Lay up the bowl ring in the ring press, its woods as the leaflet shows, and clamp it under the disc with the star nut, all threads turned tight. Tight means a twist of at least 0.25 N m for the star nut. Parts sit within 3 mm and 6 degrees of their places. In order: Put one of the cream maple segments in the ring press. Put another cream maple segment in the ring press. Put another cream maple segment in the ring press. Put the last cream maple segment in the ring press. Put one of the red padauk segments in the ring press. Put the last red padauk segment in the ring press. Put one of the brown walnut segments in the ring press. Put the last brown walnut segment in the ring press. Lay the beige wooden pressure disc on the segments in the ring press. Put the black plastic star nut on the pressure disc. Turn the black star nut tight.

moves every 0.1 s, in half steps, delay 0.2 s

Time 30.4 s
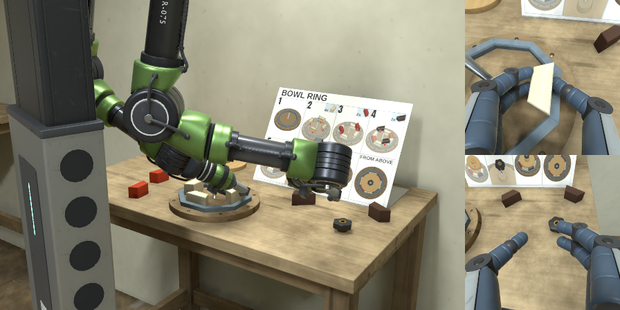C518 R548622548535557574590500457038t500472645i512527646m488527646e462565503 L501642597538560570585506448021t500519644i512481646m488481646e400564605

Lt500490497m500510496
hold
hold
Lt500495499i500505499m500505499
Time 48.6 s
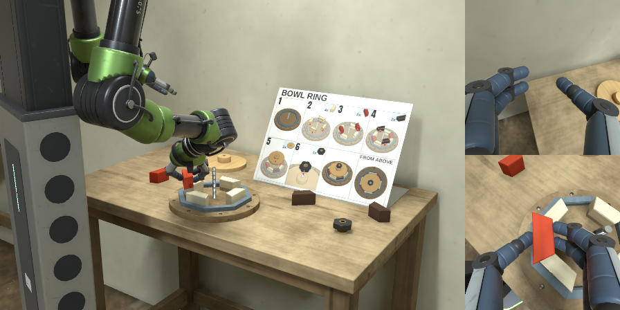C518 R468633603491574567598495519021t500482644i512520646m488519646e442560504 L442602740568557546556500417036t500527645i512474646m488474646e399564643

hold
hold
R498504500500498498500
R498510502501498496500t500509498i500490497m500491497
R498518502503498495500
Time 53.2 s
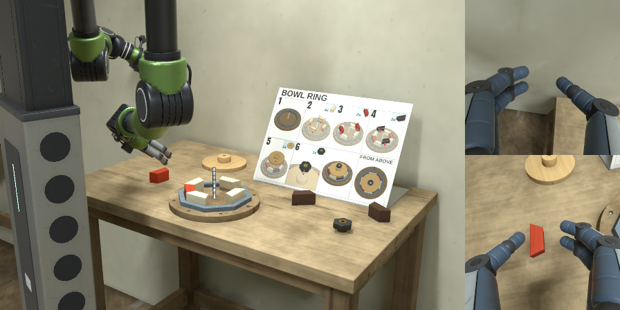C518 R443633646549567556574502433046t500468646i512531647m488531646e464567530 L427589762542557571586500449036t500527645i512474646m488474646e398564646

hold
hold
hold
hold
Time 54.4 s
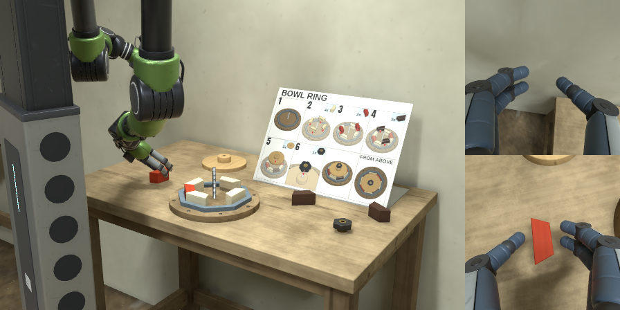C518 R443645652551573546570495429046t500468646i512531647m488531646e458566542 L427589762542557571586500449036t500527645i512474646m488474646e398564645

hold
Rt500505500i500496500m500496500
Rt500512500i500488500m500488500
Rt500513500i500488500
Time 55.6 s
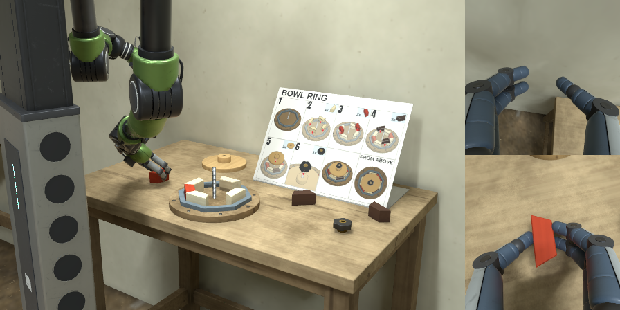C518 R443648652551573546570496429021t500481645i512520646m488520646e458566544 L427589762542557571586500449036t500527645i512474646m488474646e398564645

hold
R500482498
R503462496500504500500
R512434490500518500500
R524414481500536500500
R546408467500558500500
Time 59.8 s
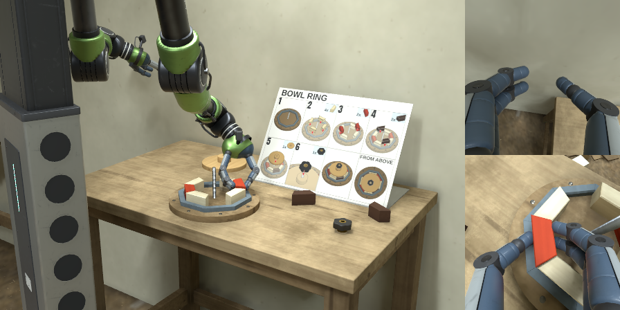C518 R503642610503572431401493488021t500482645i512520646m488520646e470557572 L427589762542557571586500449036t500527645i512474646m488474646e398564645

hold
Rt500508497i500492497m500492497
Rt500503499i500497499m500497499
Rt500499500i500501500m500501500
Rt500498500i500502500m500502500
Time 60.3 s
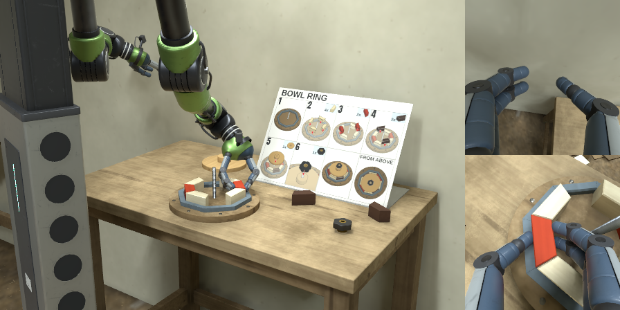C518 R503643610503572431401493488021t500482645i512520646m488520646e470557573 L427589762542557571586500449036t500527645i512474646m488474646e398564645

Rt500497500i500503500m500503500
Rt500495500i500504500m500504500
Rt500491500i500505500m500505500
Rt500491500i500503500m500503500
Rt500492501
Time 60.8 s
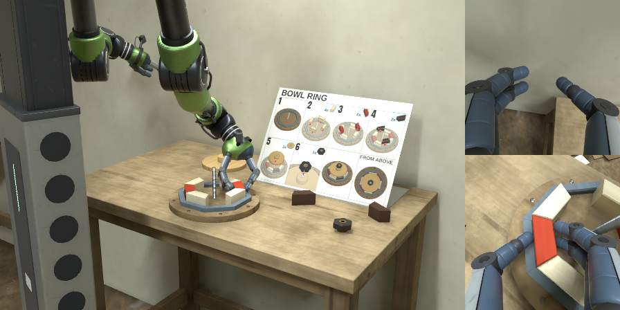C518 R503643610503572431401493488028t500479645i512524647m488524646e470557573 L427589762542557571586500449036t500527645i512474646m488474646e398564645

Rt500496501
Rt500501500 L501498494t500505500i500495500m500495500
L512504480500502500500
L527510461
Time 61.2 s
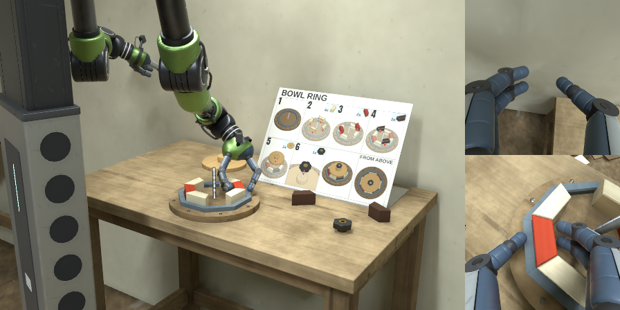C518 R503643610503573431401493488040t500470646i512526647m488526647e470557573 L427589762542557571586500449036t500527645i512474646m488474646e398564645

L549518429498506500500
Rt500501500 L569522402498508500500
R499486496 L584524378498510500500
R499472496 L595524366500512500500
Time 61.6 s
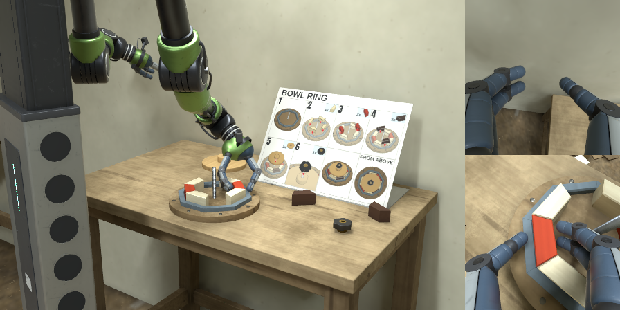C518 R503643610503572431401493488038t500471645i512526647m488526647e470557573 L431591757543557570585500448046t500532645i512469646m488469646e399565641

R499456496 L598522359500512498500
R503446495t500496500i500505500m500505500 L599520357500514498500
R524442491498500500500t500495500 L598520359498516498500
R555444483496498499500 L598518359498518498500
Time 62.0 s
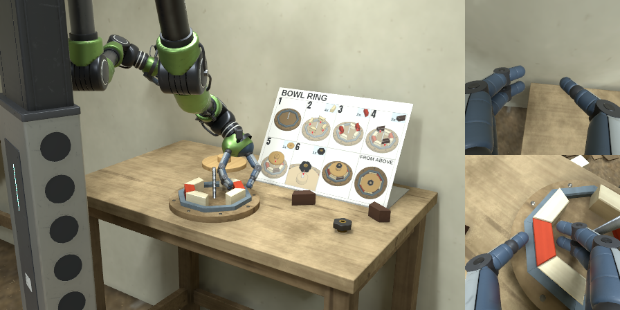C518 R503641610503573431401493488037t500472645i512526647m488526647e470558570 L444595740546558567583500444046t500532645i512469646m488469646e401567623

R595452473488494498500 L600518361498520500500
R628462461480490496500 L600520361498522500500
R650474453475486495500 L600520361498526500500
R662482450475482495500 L598520363498528498500
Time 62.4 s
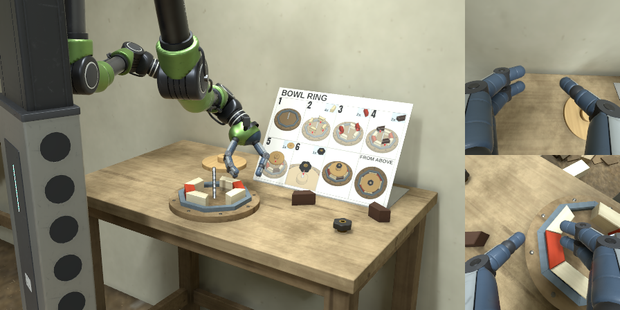C518 R510631608504571430401493487046t500468645i512531647m488531647e471560566 L463599714553558562577499436046t500532645i512469646m488469646e396565607

R665490450485480495500 L595520364500530498500
R666496448498480498500 L595520364500530498500
R664502448518482502500 L595522364500532498500
R662506446533484507500 L595524364500532498500
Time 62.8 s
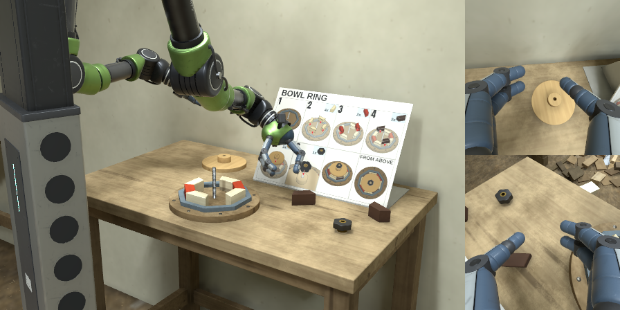C518 R533627601510562422402493481047t500467645i512531647m488531647e479558568 L478602694560559555568498427046t500532645i512469646m488469646e387563602

R660512445545486511500 L595526366502532498500
R658516447551486512500 L595526366502532498500
R649526451549488512500 L597530367502532498500
R636532456541490510500 L597532367501532496500
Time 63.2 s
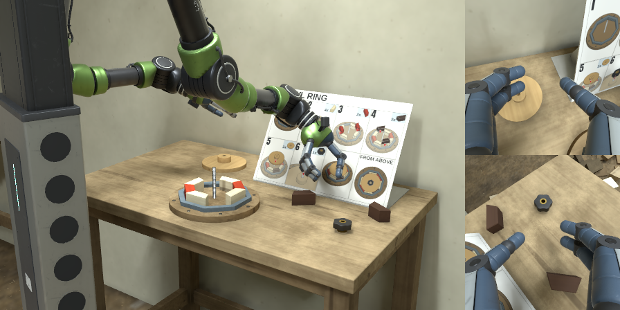C518 R563628592515572432405493471047t500467645i512531647m488531647e487559561 L496606669569558543553499415046t500532645i512469646m488469646e380563607

R605534466529494506500 L599536367500530498500
R572530478 L597542367500528498500
R537520489 L597546367500526500500
R513510495504498499500 L597552367500526502500
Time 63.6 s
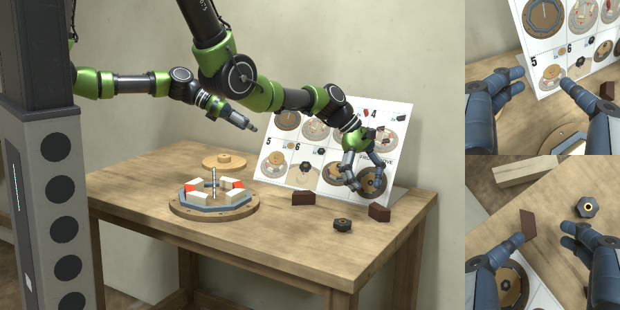C518 R586633585513586451407493464047t500467645i512531647m488531647e497556557 L512611647576557532538500408046t500532645i512469646m488469646e383565616

L595558368501524506500
L591566374500522510500
L583572386501518515500
L573576403501516516500
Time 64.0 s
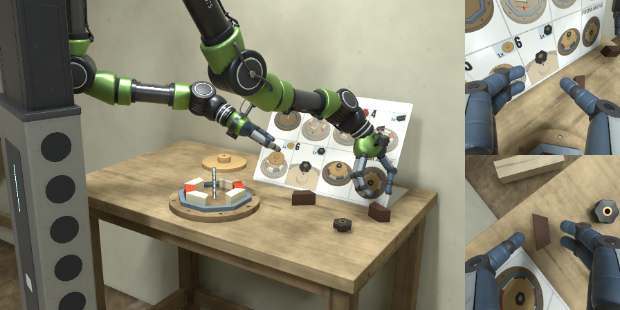C518 R591636584513588454407495463047t500467645i512531647m488531647e500555557 L528620626579558521525501403046t500532645i512469646m488469646e396566623

L556566428501512516500
L537552450501508515500
L518530473
hold
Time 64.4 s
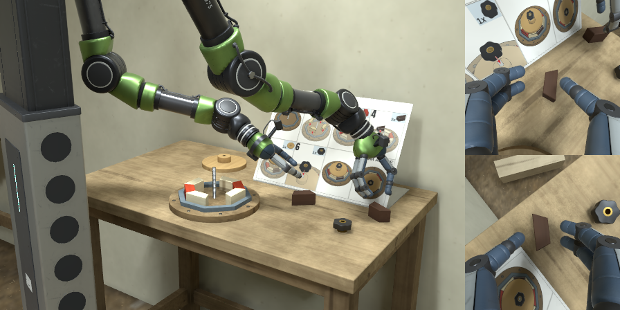C518 R591636584513588455407495463047t500467645i512531647m488531647e500555557 L541632609576564515516503401046t500532645i512469646m488469646e415566622

hold
hold
hold
hold
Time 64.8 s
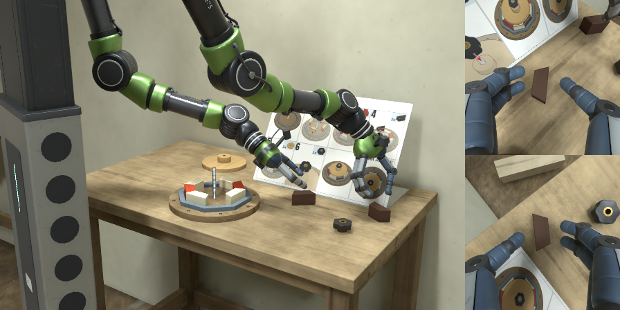C518 R591636584513588455407495463047t500467645i512531647m488531647e500555557 L543636605573567514515505401046t500532645i512469646m488469646e420565621

hold
hold
R498498502
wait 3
L503512505
L511528506
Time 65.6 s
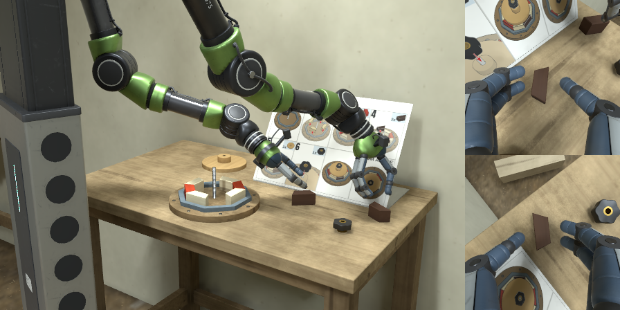C518 R591636584513588455407495463047t500467645i512531647m488531647e500555557 L543636605573567514514504401046t500532645i512469646m488469646e420564621

L517544508498502500500
L517554508
L511550506
L505540505
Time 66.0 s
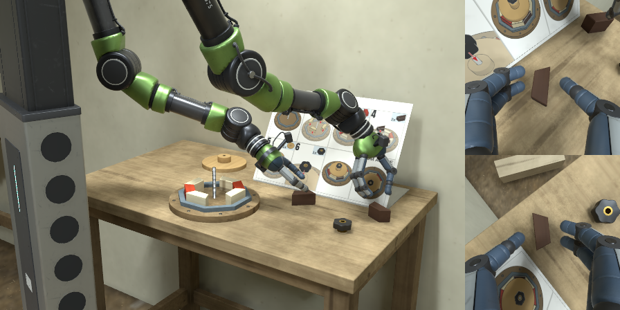C518 R591636584513588455407495463047t500467645i512531647m488531647e500555557 L544639606573567514514504401046t500532645i512469646m488469646e424564621

L500524502
R496496499
hold
Lt500496500i500503500m500503500
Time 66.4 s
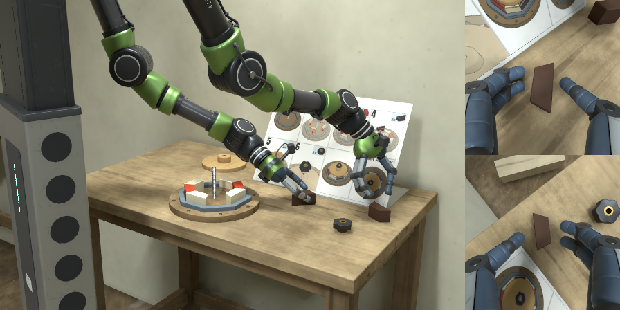C518 R591636584513588455407495463047t500467645i512531647m488531647e500555557 L547647607574567512514504401046t500532645i512469646m488469646e431561621

Lt500488500i500511500m500511500
Li500511500m500511500
Lt500488500i500511500m500511500
Lt500499500i500501500m500501500
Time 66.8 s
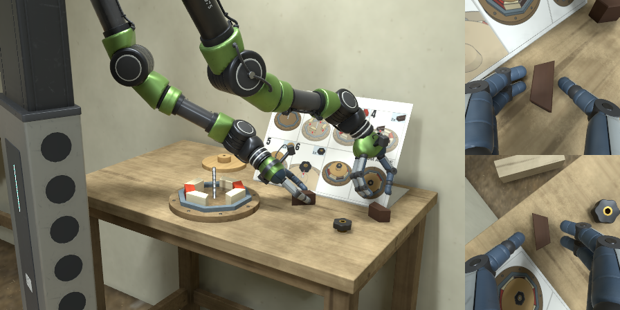C518 R591636584513588455407495463047t500467645i512531647m488531647e500555557 L547648607573567512514503401038t500527645i512473646m488473646e432561621

Lt500496498i500503499m500503499
Lt500491496i500507498m500506498
Lt500488495i500509497m500509497
Lt500490496
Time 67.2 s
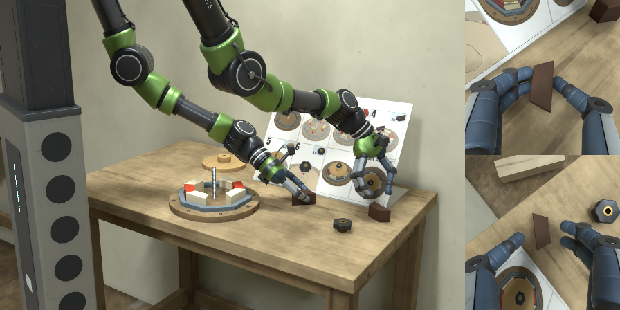C518 R591636584513588455407495463047t500467645i512531647m488531647e500555557 L547648607573567512513503401024t500520645i512479646m488479646e432561621

Lt500490497i500509497m500509497
hold
hold
L498484500
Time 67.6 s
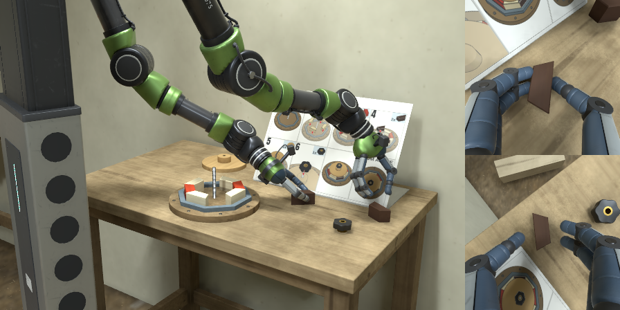C518 R591636584513588455407495463047t500467645i512531647m488531647e500555557 L547648607573567512513503401021t500518644i512480646m488480646e432561621

L496470499
L492450498
L482434496500498500500
L463418490
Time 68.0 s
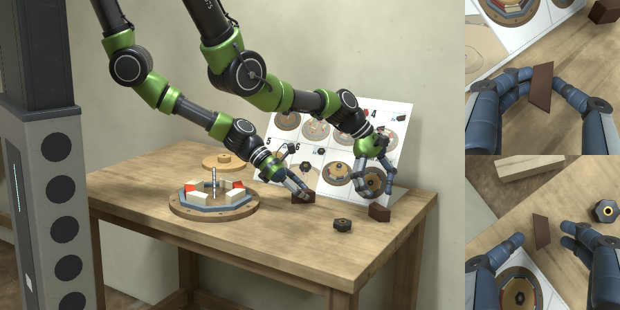C518 R591636584513588455407495463047t500467645i512531647m488531647e500555557 L547646607573567512513503401021t500519644i512480646m488480646e430562621

L439410481500496500500
L408412471
L383424464500494498500
L362444455500494498500
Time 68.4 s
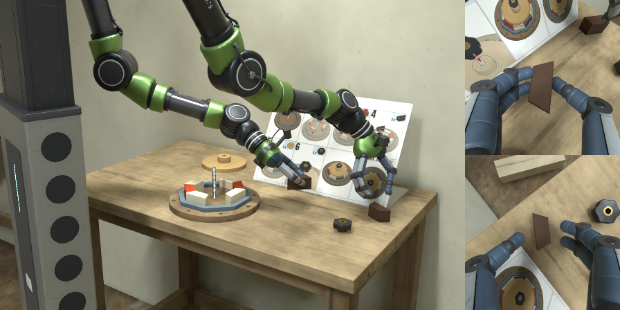C518 R591636584513588455407495463047t500467645i512531647m488531647e500555557 L542635605573567513514504401021t500519644i512480646m488480646e418565622

L349464450500494498500
L343486449500494500500
L343504449500494500500
L356524454
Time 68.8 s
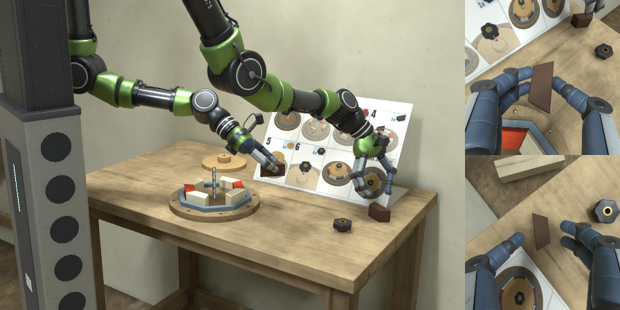C518 R591636584513588455407495463047t500467645i512531647m488531647e500555557 L522624599573567516518504402021t500519644i512480646m488480646e395566624

L375538460
L406544468
L435542478500500500500
L464530486
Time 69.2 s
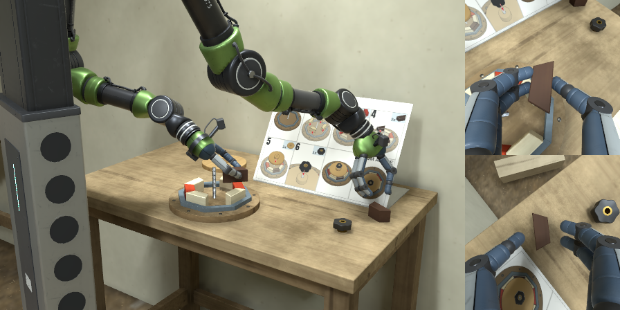C518 R591636584513588455407495463047t500467645i512531647m488531647e500555557 L498627591572567518520504402021t500519644i512480646m488480646e379564633

hold
hold
hold
hold
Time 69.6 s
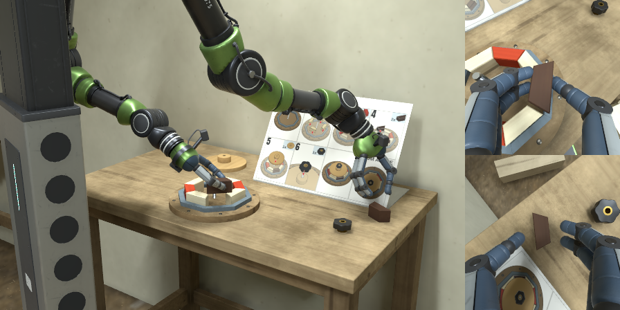C518 R591636584513588455407495463047t500467645i512531647m488531647e500555558 L490632589572567518521504402021t500519644i512480646m488480646e377563637

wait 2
L496504499502498500500
L496510499506496499500
L496520499
L496526499
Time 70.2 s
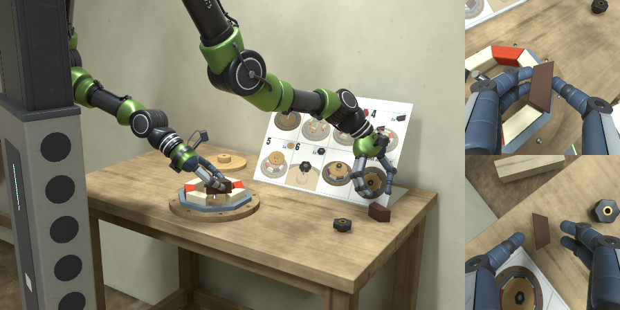C518 R591636584513588455407495463047t500467645i512531647m488531647e500555557 L489633588572567518521504402021t500519644i512480646m488480646e377563637

L498528500
L498528502
L497524504
L495520505
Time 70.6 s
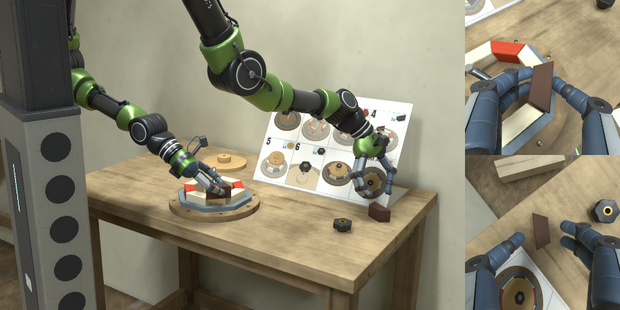C518 R591636584513588455407495463047t500467645i512531647m488531647e500555557 L489637589572566521522507403021t500519644i512480646m488480646e379563637

L497518505
L497518504
L498516502
L498514500
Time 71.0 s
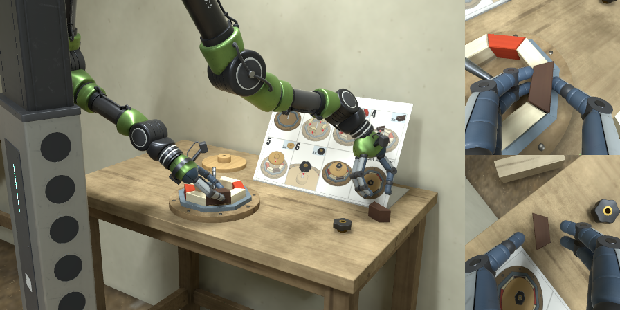C518 R591636584513588455407495463047t500467645i512531647m488531647e500555557 L489641589572566521522507403021t500519644i512480646m488480646e380563636

hold
hold
hold
hold
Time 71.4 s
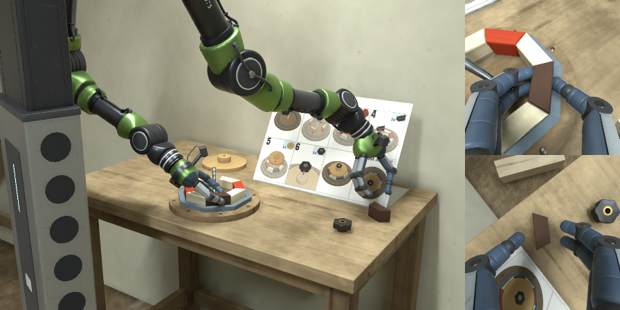C518 R591636584513588455407495463047t500467645i512531647m488531647e500555557 L489643590572566521522507403021t500519644i512480646m488480646e381564636

hold
hold
L496500497
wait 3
R499512496 Lt500493498i500508498m500507498
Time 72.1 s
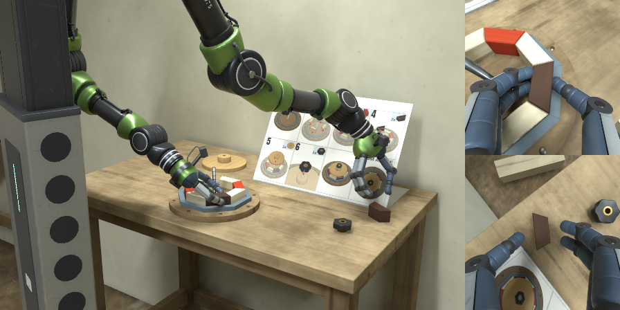C518 R591636584513588455407495463047t500467645i512531647m488531647e500555557 L489643590572566521522507403021t500518644i512480646m488480646e381564636

R502528490 Lt500498499i500503499m500503499
R502544488 Lt500501500i500499500m500499500
R504550489 Lt500502500i500498500m500498500
R502546492 Lt500503500i500497500m500497500
R499538494 Lt500504500i500496500m500496500
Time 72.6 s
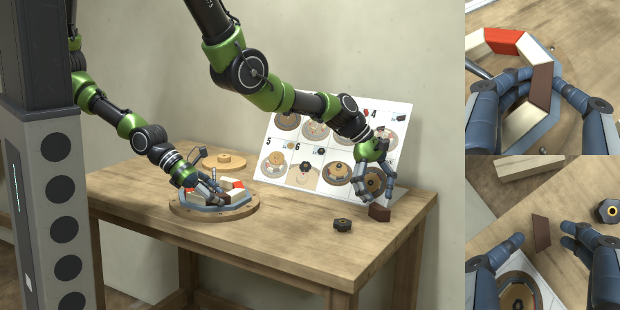C518 R591639584513588455407495463047t500467645i512531647m488531647e502554558 L489643590572566521522507403023t500519645i512480646m488480646e381564636

R498522498500500500500 Lt500507500i500495500m500496500
Lt500508501i500497500
Lt500507501i500498500m500498500
Rt500504500i500496500m500496500 Lt500506501
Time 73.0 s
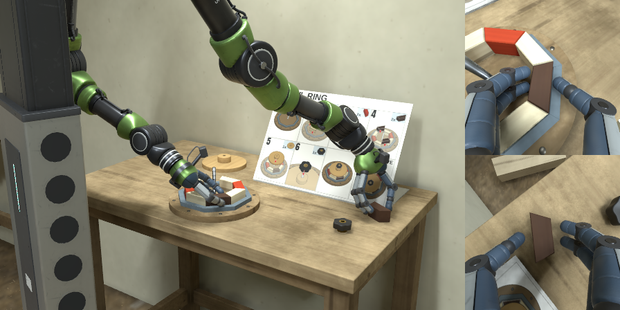C518 R592647582513588455407495463047t500467645i512531647m488531647e507550561 L489643590572566521522507403032t500524644i512475646m488475646e381564636

Rt500511500i500488500m500488500 Lt500501500
Rt500512500i500488500m500488500 Lt500498500
Rt500512500i500488500m500488500
Rt500502500i500498500m500498500
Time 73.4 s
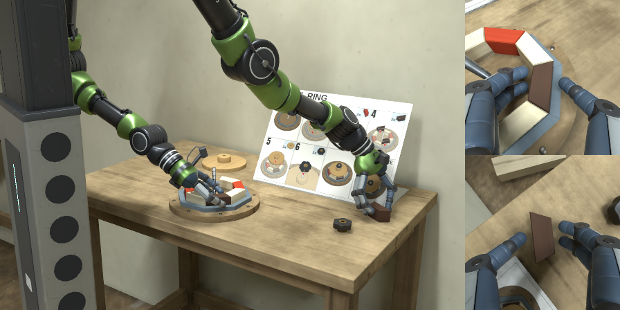C518 R592647582513588455407495463038t500472645i512527647m488527647e508550561 L489643590572566521522507403040t500531645i512473646m488473646e381564636

Rt500505498i500496498m500496498
Rt500509496i500492497m500492497
Rt500512496i500490497m500490497
R498498498t500511496i500491497m500491497
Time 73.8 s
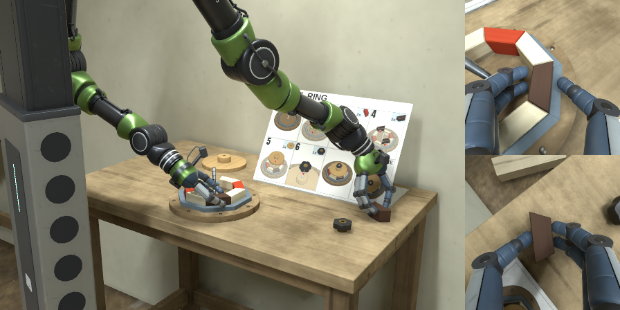C518 R592647582513588455407495463023t500479645i512520647m488520647e508550561 L489643590572566521522507403038t500528645i512473646m488473646e381564636

Rt500511496i500490497m500490497
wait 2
R498488500 L496482497
R498478500 L496462499
R496462501500498500500 L494442499
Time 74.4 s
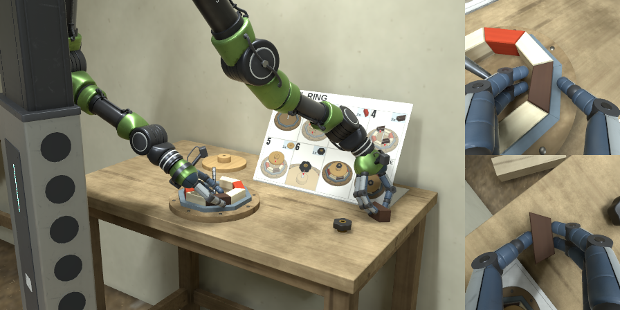C518 R592647582513588455407495463021t500480645i512519646m488519646e508550561 L489643590572566521522507403038t500528645i512473646m488473646e381564636

R492450500500496500500 L490428500500500502500t500505500i500495500m500495500
R480434506500492500500 L476410505499498504500t500510500i500490500m500490500
R463420511500486500500 L467392514499496506500
R441412520500480500500 L455374532496492507500m500494500
